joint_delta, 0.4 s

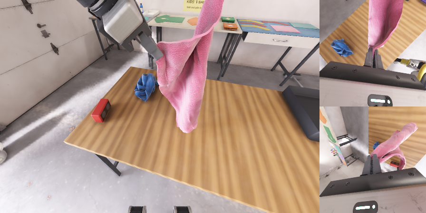R joints 128 36 -75 101 94 -103 -27, 434 -127 534, 61 4 -79, -79 -5 -61, 4. L joints 100 36 -66 119 92 -79 12, 390 8 400, 35 -51 -79, -93 -31 -21, 4. Torso joints 446. Base. Head 0 48. Camera 119 0 517, 67 0 -74, 0 -100 0

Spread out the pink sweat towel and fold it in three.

R488523506500526488476497 L577453490432543391460502 B500500500
